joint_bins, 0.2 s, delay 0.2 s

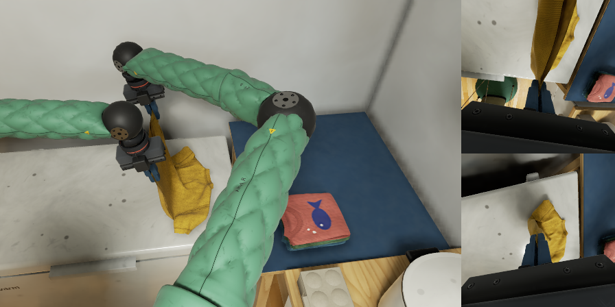R joints 96 29 -101 83 -92 92 -133, 903 -148 223, 1 -20 -98, 10 -97 20, 3. L joints 90 18 -92 108 -93 77 97, 652 -174 222, 3 -20 -98, 11 -97 21, 3. Torso joints 747. Camera 49 -334 945, 69 -5 -73, -4 -100 3

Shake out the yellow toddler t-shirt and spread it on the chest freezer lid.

129 128 128 128 129 129 128 0 137 128 121 128 134 121 128 0 124
